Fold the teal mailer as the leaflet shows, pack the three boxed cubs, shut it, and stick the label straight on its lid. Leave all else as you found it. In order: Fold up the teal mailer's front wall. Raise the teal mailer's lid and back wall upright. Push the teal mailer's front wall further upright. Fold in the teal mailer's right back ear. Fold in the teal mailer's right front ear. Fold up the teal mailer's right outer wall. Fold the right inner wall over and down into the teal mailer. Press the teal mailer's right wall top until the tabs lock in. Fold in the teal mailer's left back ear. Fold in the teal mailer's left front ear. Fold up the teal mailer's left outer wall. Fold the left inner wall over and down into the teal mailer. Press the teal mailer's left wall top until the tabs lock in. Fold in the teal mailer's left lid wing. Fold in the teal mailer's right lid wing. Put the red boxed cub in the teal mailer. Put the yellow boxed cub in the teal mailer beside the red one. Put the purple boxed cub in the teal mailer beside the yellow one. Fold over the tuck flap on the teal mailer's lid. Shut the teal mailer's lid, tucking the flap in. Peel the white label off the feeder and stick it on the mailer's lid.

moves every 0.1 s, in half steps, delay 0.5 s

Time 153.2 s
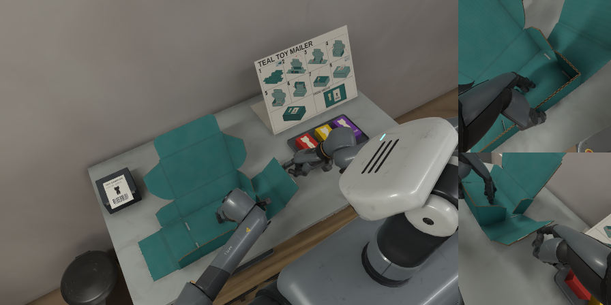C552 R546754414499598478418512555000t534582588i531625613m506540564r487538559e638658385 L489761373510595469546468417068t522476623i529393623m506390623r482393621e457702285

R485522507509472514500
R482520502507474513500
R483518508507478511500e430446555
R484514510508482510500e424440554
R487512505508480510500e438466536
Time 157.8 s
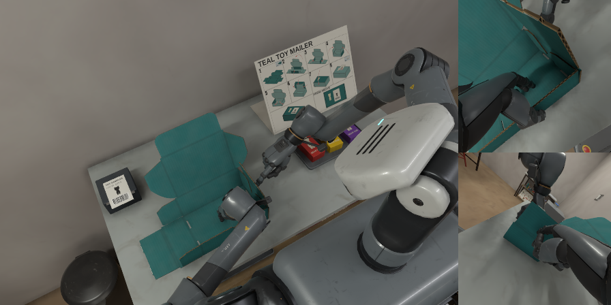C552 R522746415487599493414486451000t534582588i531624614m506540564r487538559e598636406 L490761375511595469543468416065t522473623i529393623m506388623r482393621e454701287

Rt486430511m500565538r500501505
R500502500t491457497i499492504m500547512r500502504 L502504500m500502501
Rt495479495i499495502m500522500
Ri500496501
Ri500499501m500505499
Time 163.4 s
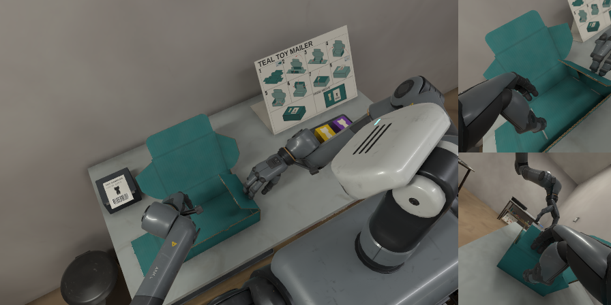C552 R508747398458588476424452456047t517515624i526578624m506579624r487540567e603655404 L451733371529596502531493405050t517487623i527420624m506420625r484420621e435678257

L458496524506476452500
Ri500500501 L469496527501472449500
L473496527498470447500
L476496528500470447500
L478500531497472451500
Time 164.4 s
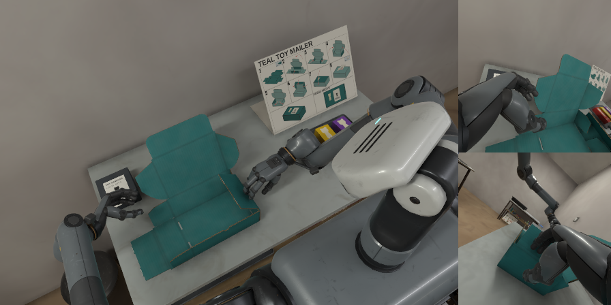C552 R508747398458588476424452456047t517515624i526578625m506579624r487540567e603655404 L413728380583543537546487412050t517487623i527420624m506420625r484420621e436685272

L500502500498498500500
hold
hold
hold
Rm500500501 L500502502
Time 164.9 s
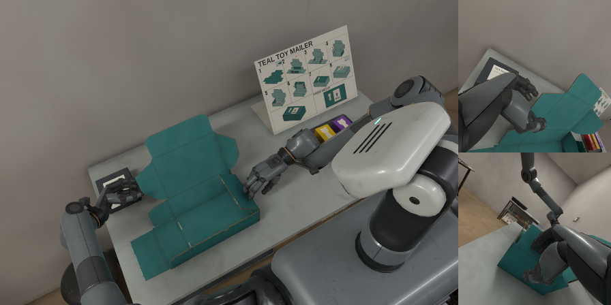C552 R508747398458588476424452456048t517515624i526578625m506579624r487540567e603655404 L411729394586525544550466420050t517487623i527420624m506420625r484420621e437685286

L500500502
hold
Ri500501500
hold
hold
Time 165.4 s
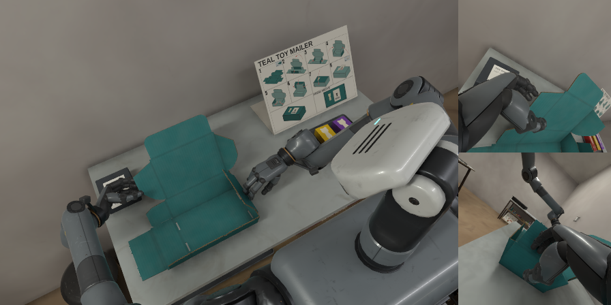C552 R508748398459588476424452456047t517515624i526578624m506579624r487540567e603655404 L411729393586526544551466421050t517487623i527420624m506420625r484420621e436685285

hold
hold
hold
hold
hold
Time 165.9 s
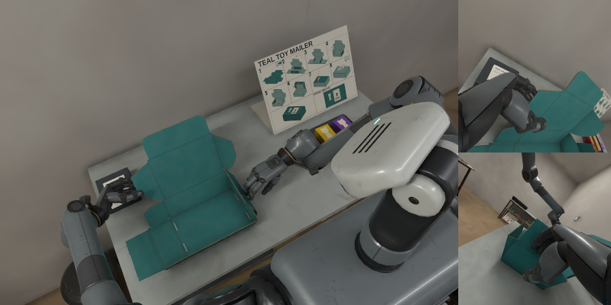C552 R508748398459588476424453456047t517515624i526578624m506579625r487540567e603655404 L411729394586526544551466421050t517487623i527420624m506420625r484420621e436685285

hold
hold
Rm500500499
hold
hold
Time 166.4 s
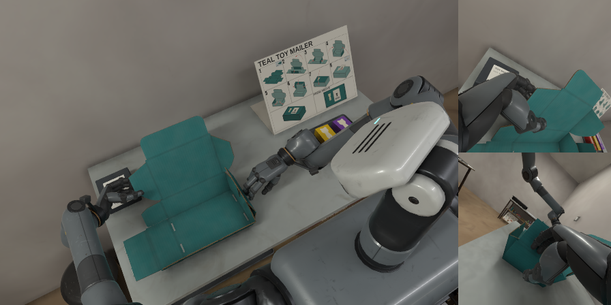C552 R508748398459588476424453456048t517515624i526579624m506578625r487540567e603655404 L411729394586526544551466421050t517487623i527420624m506420625r484420621e436685285

hold
hold
Rm500501501
hold
L500500498t500499500i500501500m500501500r500501500
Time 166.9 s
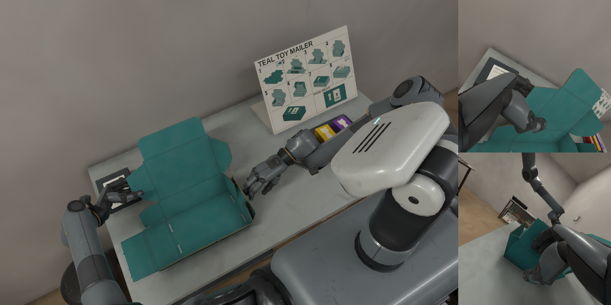C552 R508748398459588476424453456047t517515624i526579624m506578624r487540567e603655404 L411729394586526544551466421050t517487623i527420624m506420625r484420621e436685285

L482500492t500495500i500505500m500505500r500505500
L459500481
L453498474501506506500t500495500i500505500m500505500r500505500
L464498469501512514500t500496500i500504500m500505500r500504500
L490498463502520528500t500496500i500504500e487484487
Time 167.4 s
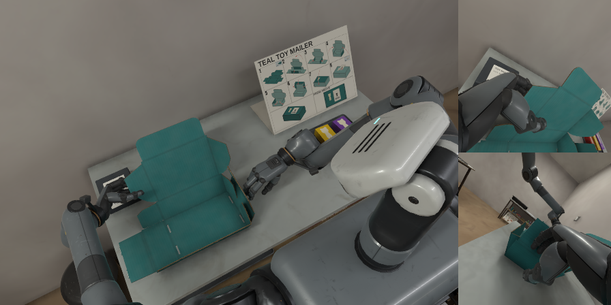C552 R508748398459588476424453456048t517515624i526579624m506579625r487540567e603655404 L411729394586526544551466421050t517487623i527420624m506420625r484420621e436685285

R502500500 L515498456506530544500t500499500i500501500m500501500r500502500e488490456
L530498450505536550500t501492499i500505500m500502500e491492441
L534498451506538552500t501485497i499508499m500504499r500505500e492492438
L535498453506538552500i499508498e494488438
L537500453505536550500t499505501i500498500m500499500r500499500e496484435
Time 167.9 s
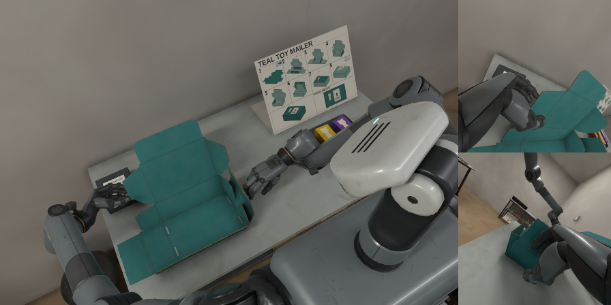C552 R508748398459588476424453456048t517515624i526579624m506579625r487540567e603655404 L402729387586532539548470418038t517481624i526426625m506427625r485427621e435682289

L552502456500528547500
L571504461493516543500i501494502
L598506470488500538500i500497501
L622506479483488533500
L631506483482484529500
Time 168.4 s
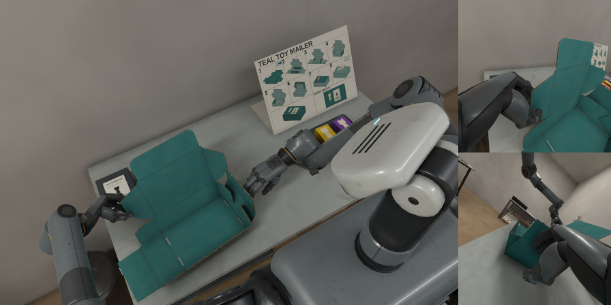C552 R508748398459588476424453456048t517515624i526579624m506579625r487540567e603655404 L410730373570569515526494404017t518467621i525435623m506431624r486432621e432679274

L628506486484484528500
L624508488484482528500i500501499
Ri500501501 L624508488482480531500
L616516486484482530500
L602532489492488528500
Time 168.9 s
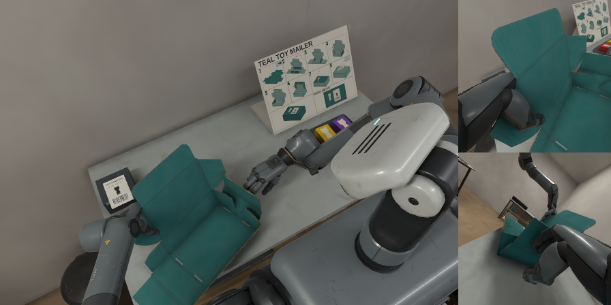C552 R508748398459588476424453456047t517515624i526578624m506579625r487540567e603655404 L436733363538593501526490404034t516478624i526428625m506429624r485428621e432668252

R490504490498498498500i501511502 L579550495496496528500t500499500
Ri501509501 L561564497500500527500
R497502505498500500500i501506500m500499499r500503505 L495504507498500498500i500499500m500499500
R500500516i500503500r500503504 L474484512497500495500
Rt502502500 L486494509
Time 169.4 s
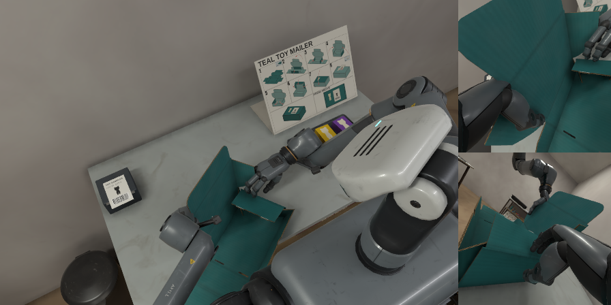C552 R509747399458588479424453456045t517515624i526573624m506579625r487538563e604655404 L466735358515599498545491411034t517479624i526429624m506429624r485428621e441684252

Rt500501500i500497500
R499500494500498498500i500497500m500500501
Ri500496500
Ri500496500 Lt499500499
Ri500495500r500500501 L494504501497500503500
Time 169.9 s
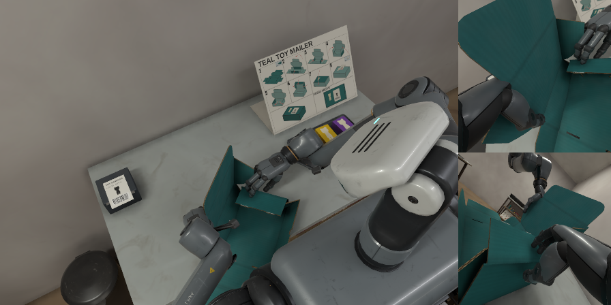C552 R509748401457588479423452457050t517515624i527584625m506578624r487541567e605656403 L469736359514599502545495411035t517479624i526428624m506428624r485428621e443686251

Rr500499500 L496502501
Ri499494500
hold
Rr500501500
Ri500495499 L498502502t500499500
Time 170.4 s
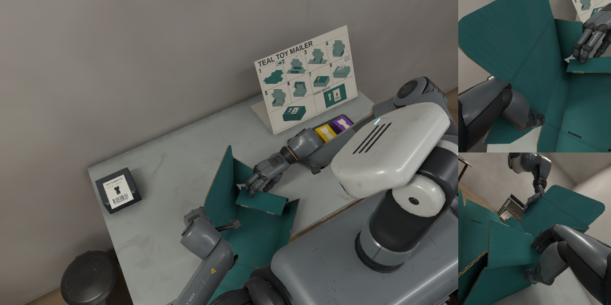C552 R509748400457588479424452457049t517515624i527582625m506579625r487541568e605655404 L469736359513599501546495411035t517479623i526428624m506428624r485428621e443686251

Ri500495499r500501500 Lt500501501i500501501m500502501r500502500
Ri500495499 L499502504i500503500m500504500r500505500
R500502500502502498500 L495500507i500504500m500505500
R502502502502506498500m500500499 L492500512498502502500i499505500m500506500r500505500
R502504502500508498500 L489502515i500504500m500505500r500505500
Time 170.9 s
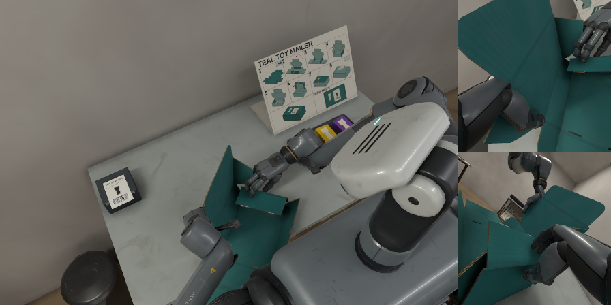C552 R509747400457588479424452457048t517515624i527580625m506578625r487540567e605655404 L469736359513599501546495411035t517479623i526428624m506428624r485428621e443686251

R500504502500508500500 L487500517i500504500m500505500r500505500
R500504500500510500500m500501500 L484500520498502502500i500505500m500505500r500505500
R498504500500514498500 L481500525i500505500m500505500r500505500
R498504500500514498500i500498500 L479500527500502502500i500505500m500505500r500505500
R498504500500514500500i500499500 L482500529i500505500m500505500r500505500
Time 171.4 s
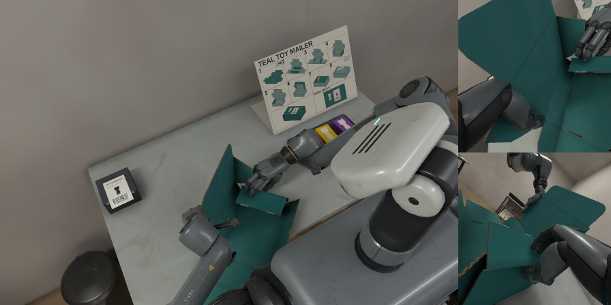C552 R509747401457588481422453460046t517515624i526577624m506578624r487541567e607656403 L467736361513599500545495411031t517481624i525433625m506434625r486434621e442686253

R498504502500514500500m500500501 L484500528498502500500i500505500m500505500r500505500
R498504502500514498500r500500499 L484502528498502500500i500505500m500506500r500505500
R498502500500514498500i500500501 L482502529498502502500i499505500m500505500r500505500
R498502500500514500500m500499500 L484500530i499505500
R498502500500516500500i500501501 L484500530498502502500t500493499i500501499m500501499r500505500
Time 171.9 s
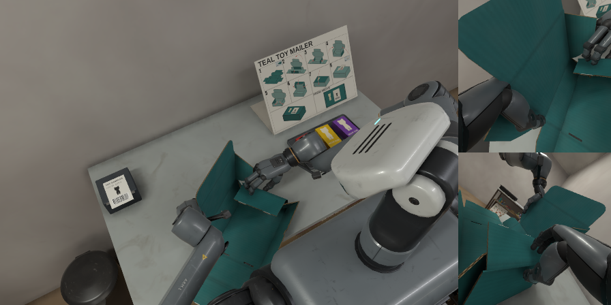C552 R509747401454588486418452470046t517515624i526576624m506579624r487541567e612658401 L462736367512599501544495410024t517481624i525440625m506442625r486442621e441687258

R498504500500516500500r500500501 L486502530t500489499i500502499m500501499e492496530
R496504501500514500500i500502500 L487502532t501486498i500504498m500501499
R496502501500514500500 L487502532498502502500t501489498
R497502503500514498500i500502499r500500501 L490502529m500501499
R498502500500510498500 L494502520t500497499
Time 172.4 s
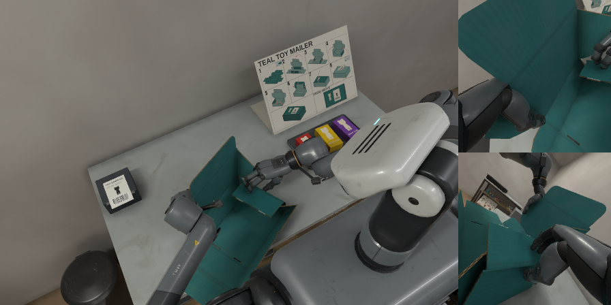C552 R508747402453588492414452480046t517515624i526576625m506579625r487540566e617661398 L458736374513599500543495410018t517481624i524446625m506448625r487448621e440687263

Rm500499499
Ri500501500
hold
L502502502
R496502499500504500500t501500500 L498502511
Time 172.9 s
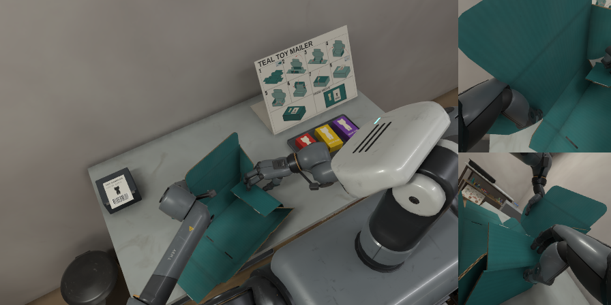C552 R508747403453588498412453492047t516515624i526578624m506579625r487540567e624670391 L454736383512599500542495409004t517469622i524448624m506450623r487451621e438687272

R496502499500510500500m500500501 L493502524
R496502499500514500500 L491502531498502500500
R497502503500516500500 L491502535
R497502503500516500500i500500501 L493502534498502502500i500502499
R497502503500514500500 L495502534t500495499i500505498m500503500r500501500
R494502501500514500500 L495502532
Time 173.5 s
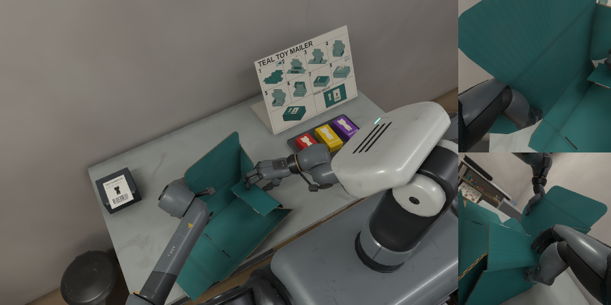C552 R508748403453588500412453495047t517515624i526579624m506578624r487540567e625671390 L453736384512599500542495409004t517469622i524448624m506450623r487451621e438687273

R495502503500516498500i500499500r500501501 L493504532500502502500i500504499
R495502503500516498500t501501500 L495504532
R497502503500514500500 L497502531
R498502502500510500500m500500499 L500502520t500495499
L502502508499500504500t500494499i500504499m500503499
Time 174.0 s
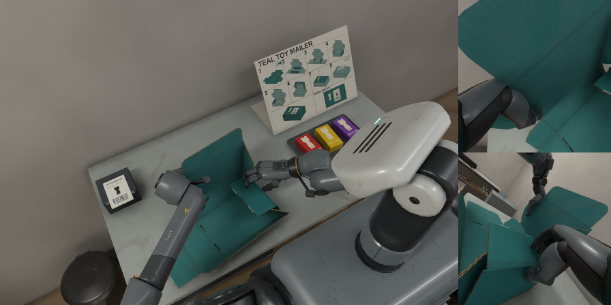C552 R507747404453588507412452508048t517515624i526579625m506578625r487540567e630686375 L450735394513599499540494409001t517468622i524450623m506451623r487452621e438688283

hold
Ri500499499m500501500
Lt500495499i500503499
Rt501502500 Lt500498500i500501500m500501500
Ri500498500 Lt500501500i500499500m500499500
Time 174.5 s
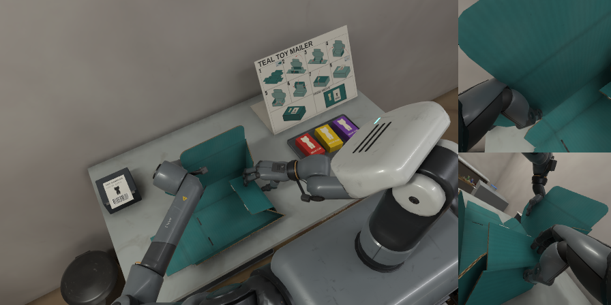C552 R507747405454588512414453517048t517515624i526579625m506578624r487540567e629695365 L449735400513599500539494408000t517468622i524451623m506452624r487452621e439688288

Rm500500501 Li500498500m500498500r500498500
Lt500502500i500498500m500498500r500497500
Lt500502500i500497500m500497500r500496500
Rm500499500r500501500 Lt500505500i501493500m500493500r499494500
Ri500497500 Lt500512500i501488500m500487500r499488500
Rr500500499 Lt500520500i502483501m500477501r498478500
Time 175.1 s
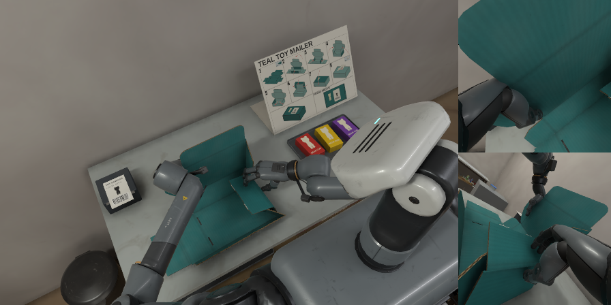C552 R506747405454588512414453517048t517515624i527579624m506579624r487540567e629695365 L449735401513599500539495408002t517469623i524450624m506452624r487452621e439688288

Rr500499500 Lt501526499i502481501m500476501r498476500
Lt501528498i502478501m500477500r498477500
Rt501503500r500500501 Lt501528496i502477500m500484500r499484501
Lt501526494i502478500m500482500r498481500
Lt501521493i502480500m500481500r498482499
